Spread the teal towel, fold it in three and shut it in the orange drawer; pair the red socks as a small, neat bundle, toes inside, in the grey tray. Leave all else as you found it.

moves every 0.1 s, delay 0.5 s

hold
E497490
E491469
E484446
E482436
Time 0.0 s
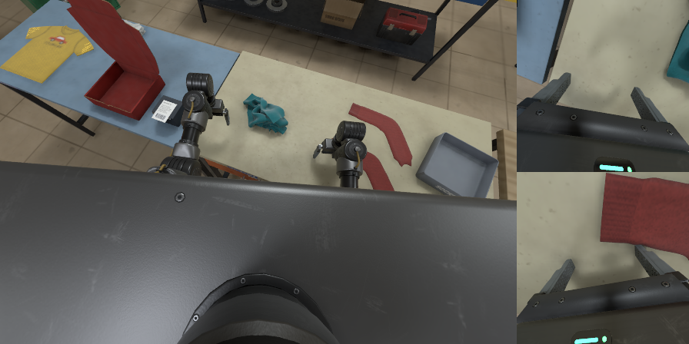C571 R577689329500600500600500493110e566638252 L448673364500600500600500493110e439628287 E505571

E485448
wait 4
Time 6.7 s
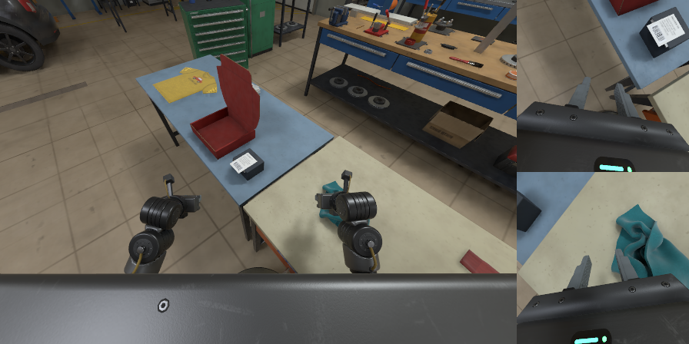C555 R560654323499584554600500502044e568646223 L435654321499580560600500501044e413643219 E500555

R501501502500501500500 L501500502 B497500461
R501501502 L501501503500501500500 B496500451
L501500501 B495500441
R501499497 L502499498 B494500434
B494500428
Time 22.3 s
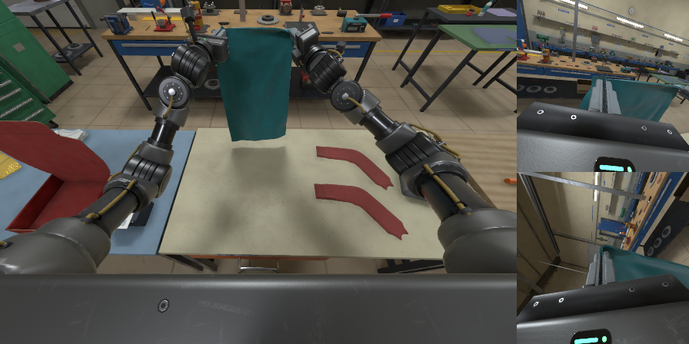C555 R524553419465486592533590527002e595586316 L467553418525496597597502475004e422602311 E500555

hold
hold
hold
hold
hold
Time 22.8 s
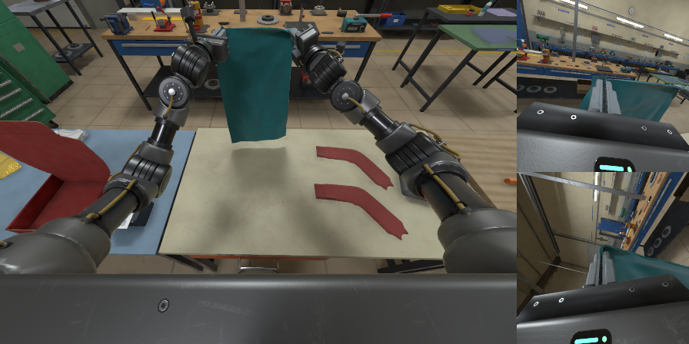C555 R524553419465486592533590527002e595586316 L467553418525496597597502475004e422602311 E500555

hold
hold
hold
hold
hold
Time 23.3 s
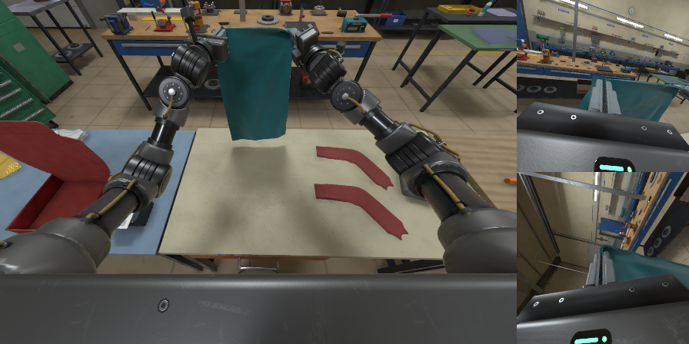C555 R524553419465486592533590527002e595586316 L467553418525496597597502475004e422602311 E500555

hold
hold
hold
hold
hold
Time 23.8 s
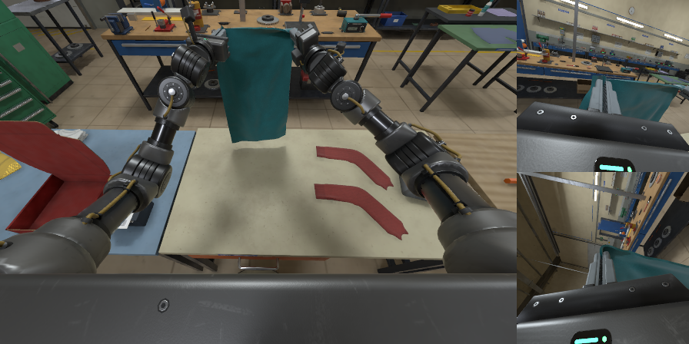C555 R524553419465486592533590527002e595586316 L467553418525496597597502475004e422602311 E500555

hold
hold
hold
R500510481493496500500 L500510484501504502500
R499522463486491500500 L500522468501507503500
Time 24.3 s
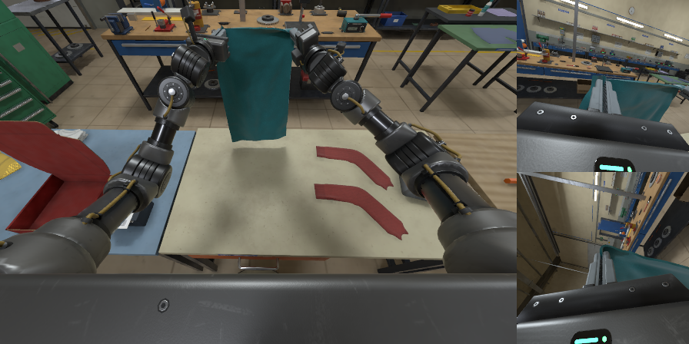C555 R524553419465486592533590527002e595586316 L467553418525496597597502475004e422602311 E500555

R499528453484488501500e535502482 L499529458501509502500
R498529452485487502500 L500530458501509502500
R498533454487488503500 L500534461500507501500
R498538458490489503500 L500537464499505500500
R498541461494490505500 L500540465498504498500
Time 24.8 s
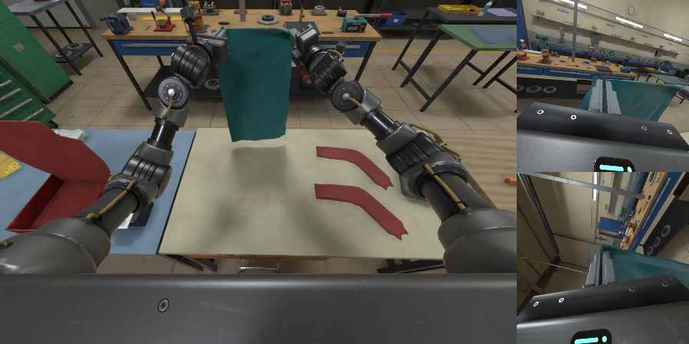C555 R524555417463489592533591524002e597586314 L468554416527496596596503474004e421603310 E500555

R498542461497491506500e519526469 L501542465497503498500
R498543460498492507500 L500543465497503498500
R498542460498492507500 L500542465497503497500
R498544461498492506500 L499543466497502497500
R499542463499493505500 L499542467496501498500
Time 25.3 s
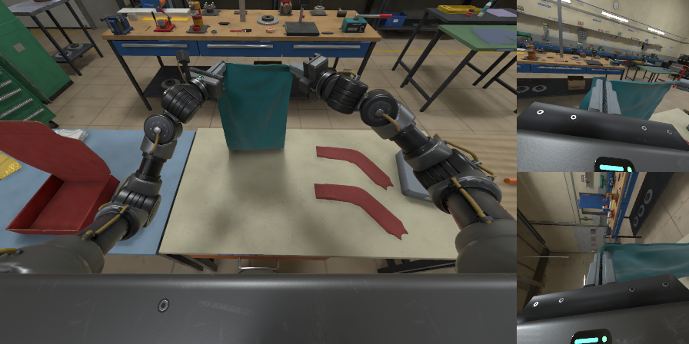C555 R524571394445508583526596508002e612590305 L467571397538497592592506462004e411619294 E500555

R499543462499495504500 L500543468496501499500
R499542462499497502500 L500542468496501500500
R498542461499499500500e505518467 L500542469495501501500
R498542461500501498500 L500543469494501503500
R498541463500504495500 L500542471494500504500
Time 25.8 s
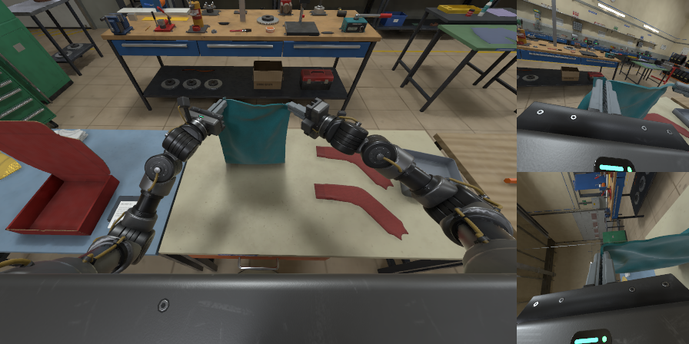C555 R523592374433505574515599506002e621604288 L467593379542500591591499458004e407632273 E500555

R498543463500506493500 L500542471493500505500
R497543462500506493500 L500542472493500506500
R497542462500506492500 L500542472493500506500
R498542462500507492500 L500543471493499506500
R498542462499507492500e486517459 L500542470492499506500
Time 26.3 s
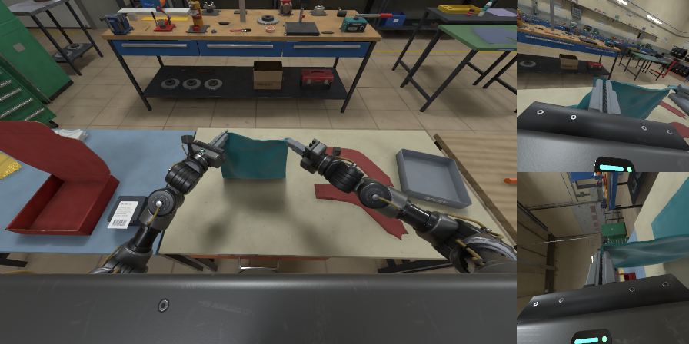C555 R523614355430505571512599506002e624615269 L467615362544508590590497457004e405640252 E500555

R499543460497506491500e486514461 L500542468491498506500e505500468
R499540460494505491500e487512462 L500541466489496507500
R498540457490505490500e487511463 L500541462485494508500
R498539456487505489500 L500539459482492508500
R499537455485503488500 L499536457481491508500
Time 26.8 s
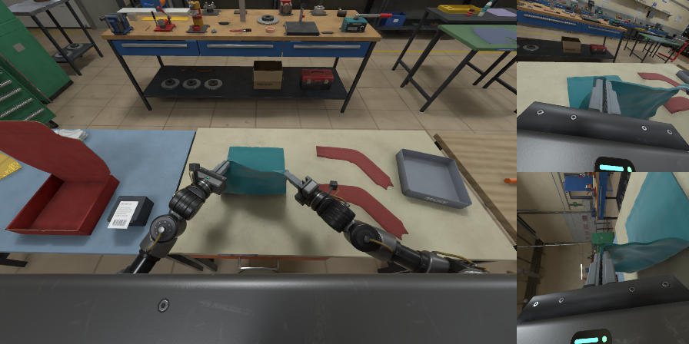C555 R522636335439513578526596504002e619626249 L467637348542523588590500457004e406642234 E500555

R499533457486502487500 L499533457481492507500
R499529460490499484500 L499529460481495506500
R499524464494496483500 L499525464482498505500
R499520467497494482500 L498520467484500504500
R499516470499493482500 L498517470486502503500
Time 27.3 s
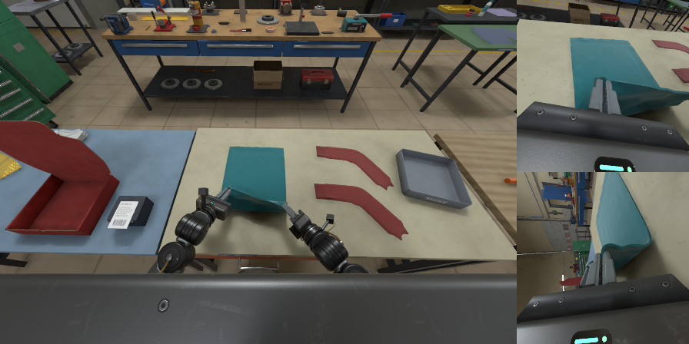C555 R522658313450533580542590489002e613632229 L468658329531547583593502464004e414643216 E500555

R499510480499495488500 L499510481491502502500
L499504493
R500501501500500499500
hold
hold
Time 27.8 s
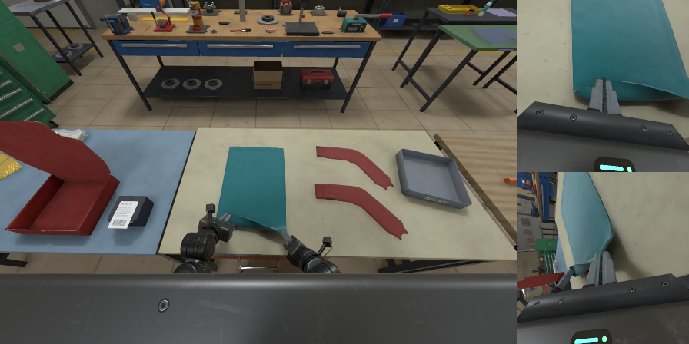C555 R521672293461557572566572478002e606634214 L467672309520573565595501470004e430641201 E500555

R500499499
R500499499500500500540 L500499500500500500540
R500499500500500500540 L500498500
R501499500500500500536 L500497501
R501498499 L500496501
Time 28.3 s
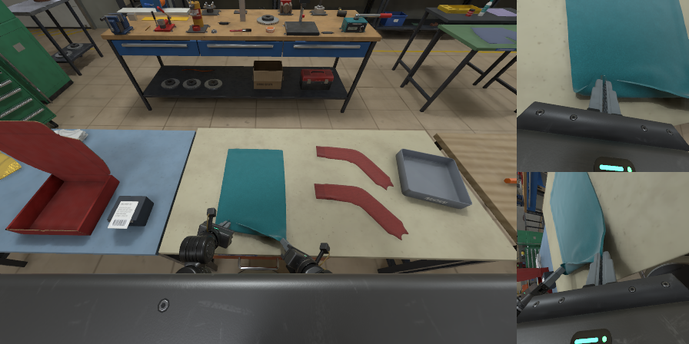C555 R521675288464562570574565481002e602634209 L467675303520579559595501468004e431640199 E500555

R501498498 L500496502499500501500
R501497497 L500497506496502502500e515504513
R502496495 L502497511494504503500e508509532
R503496495e503497497 L503498514492505503500e482514558
R503496495e504497497 L506498515492506503500e453512587
